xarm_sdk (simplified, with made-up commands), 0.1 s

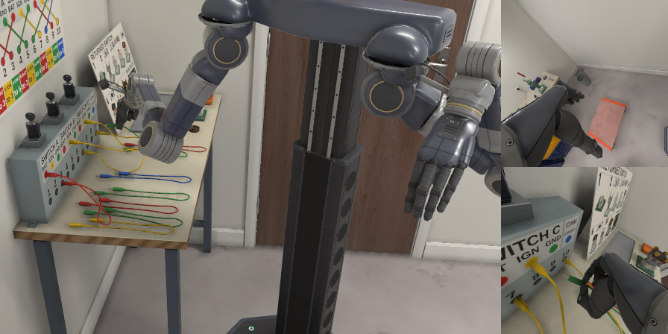R 17 -695 99, 24 -21 -95, -66 -75 0, 0, tips 17 36 106, 19 53 108, 7 45 66, -10 42 59, -22 41 53. L 265 367 406, 0 0 -100, -100 0 0, 96, tips 15 12 123, 21 -106 124, 4 -106 125, -13 -107 122, -28 -104 102. Base. Camera 1074 550 885, -72 -48 -50, -58 81 5
right.set_servo_cartesian([17.0, -695.0, 99.2, 179.9, -18.4, -41.1])
right.set_gripper_position(0)
right.move_thumb(17.1, 36.0, 106.1)
right.move_index(18.9, 52.6, 108.0)
right.move_middle(6.8, 44.5, 65.6)
right.move_ring(-10.0, 41.7, 58.9)
right.move_little(-21.8, 40.7, 53.0)
left.set_servo_cartesian([265.3, 366.5, 405.9, 179.9, 0.0, -90.0])
left.set_gripper_position(850)
left.move_thumb(15.0, 12.0, 123.1)
left.move_index(21.1, -105.7, 124.2)
left.move_middle(4.0, -106.2, 125.3)
left.move_ring(-12.6, -106.9, 121.5)
left.move_little(-28.2, -104.4, 102.2)
base.move(0.0, 0.0, 0.0)

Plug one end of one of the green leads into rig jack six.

right.set_servo_cartesian([19.0, -695.0, 123.1, 179.5, -18.9, -42.5])
right.move_thumb(18.1, 38.6, 104.5)
right.move_index(19.2, 49.6, 106.5)
right.move_middle(6.7, 44.6, 65.8)
right.move_ring(-10.2, 41.7, 59.1)
right.move_little(-21.5, 40.7, 52.9)
left.set_servo_cartesian([265.2, 366.6, 405.8, 179.9, -0.1, -90.0])
base.move(0.0, 0.1, 0.0)
